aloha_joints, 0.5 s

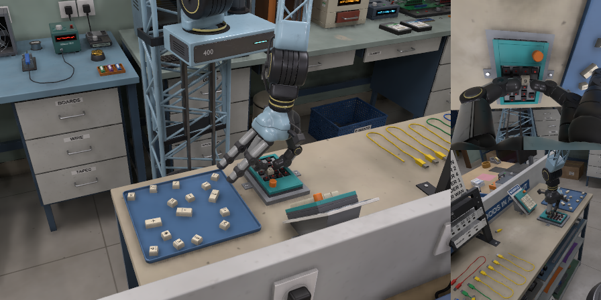R joints -12 40 -26 119 27 26 64, 608 -118 44, -1 -9 -100, -14 -99 9, 15, tips 0 -20 158, 30 124 157, 0 18 160, -30 125 157. Torso joints 563. Camera 1317 -691 686, -71 44 -55, 52 86 1
[-0.207, 0.704, -0.457, 2.083, 0.479, 0.450, 1.119, 0.10, 0.000, -0.020, 0.158, 0.030, 0.124, 0.157, 0.000, 0.018, 0.160, -0.030, 0.125, 0.157, 0.563]

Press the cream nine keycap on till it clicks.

[-0.172, 0.702, -0.456, 2.080, 0.474, 0.451, 1.090, 0.10, 0.000, -0.020, 0.158, 0.030, 0.124, 0.158, 0.000, 0.017, 0.160, -0.030, 0.125, 0.157, 0.563]
